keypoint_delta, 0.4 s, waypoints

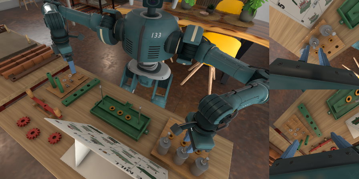R -303 448 594, 0 100 0, 56 0 -83, 110. L 214 497 220, -1 100 -1, 2 1 100, 30. Base. Camera 1475, 3 72 70, 100 -5 0

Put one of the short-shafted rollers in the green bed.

R500500500 L501559501496501499503501500 B500500500
